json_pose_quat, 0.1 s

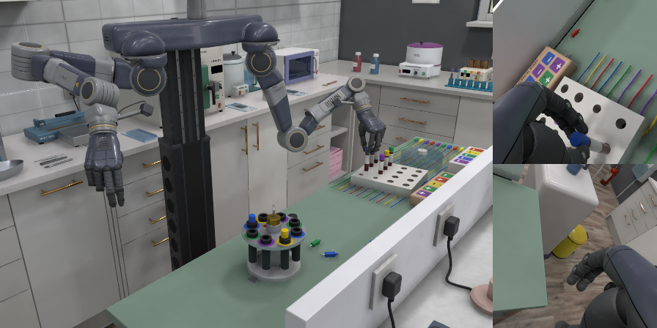R 379 -439 246, 0 0 -100, 92 -39 0, 45, tips 15 17 124, 24 77 125, 7 77 126, -10 40 66, -21 39 60. L 327 504 117, 0 1 -100, -98 18 0, 10, tips 14 -31 124, 24 -56 126, 7 -57 125, -10 -40 61, -21 -40 55. Base. Camera 1278 -729 677, -75 54 -38, 59 80 -2
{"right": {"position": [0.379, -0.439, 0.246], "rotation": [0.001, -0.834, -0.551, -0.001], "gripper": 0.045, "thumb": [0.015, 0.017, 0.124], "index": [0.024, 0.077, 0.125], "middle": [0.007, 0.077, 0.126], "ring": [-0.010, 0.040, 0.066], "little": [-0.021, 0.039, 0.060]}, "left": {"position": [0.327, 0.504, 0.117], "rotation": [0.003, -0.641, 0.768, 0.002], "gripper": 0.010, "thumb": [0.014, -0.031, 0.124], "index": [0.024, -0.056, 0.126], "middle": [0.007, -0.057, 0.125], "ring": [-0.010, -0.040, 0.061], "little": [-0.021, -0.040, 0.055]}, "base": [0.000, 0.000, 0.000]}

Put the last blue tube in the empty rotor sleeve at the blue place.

{"right": {"gripper": 0.046}, "left": {"position": [0.339, 0.489, 0.146], "rotation": [0.002, -0.641, 0.768, 0.002], "gripper": 0.000, "thumb": [0.016, -0.040, 0.121], "index": [0.023, -0.051, 0.124], "middle": [0.006, -0.054, 0.123], "ring": [-0.010, -0.040, 0.059], "little": [-0.021, -0.040, 0.054]}}
